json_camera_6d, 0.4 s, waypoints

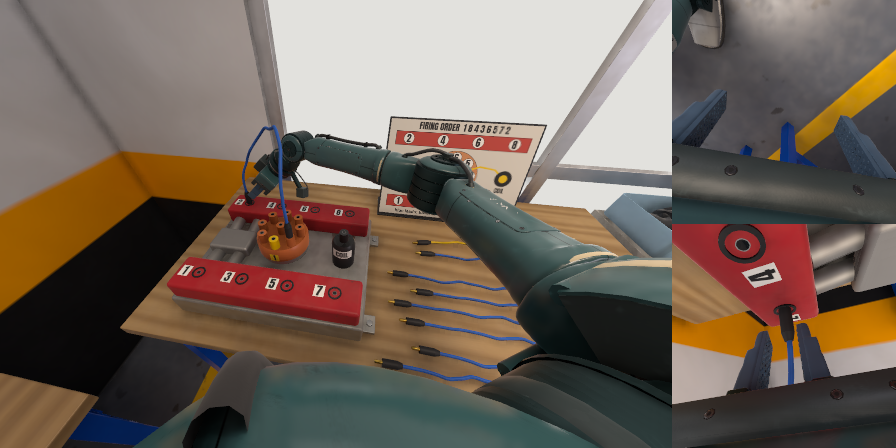R -223 -94 630, -68 38 63, -27 68 -69, 27. L -361 783 472, 2 73 68, -94 24 -23, 110. Base. Head -20 43. Camera 1320, 0 -73 -68
{"right": {"position": [-0.223, -0.094, 0.630], "rotation": [0.687, 0.634, 0.356, -0.269, 0.676, -0.686], "gripper": 0.027}, "left": {"position": [-0.361, 0.783, 0.472], "rotation": [0.334, 0.638, -0.694, -0.943, 0.239, -0.233], "gripper": 0.110}, "base": [0.000, 0.000, 0.000], "head": [-0.350, 0.750]}

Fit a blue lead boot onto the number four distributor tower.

{"right": {"position": [-0.159, -0.106, 0.639], "rotation": [0.595, 0.800, 0.079, -0.502, 0.446, -0.742], "gripper": 0.027}, "left": {"position": [-0.361, 0.783, 0.472], "rotation": [0.334, 0.637, -0.695, -0.943, 0.239, -0.233], "gripper": 0.110}, "base": [0.000, 0.000, 0.000], "head": [-0.349, 0.750]}
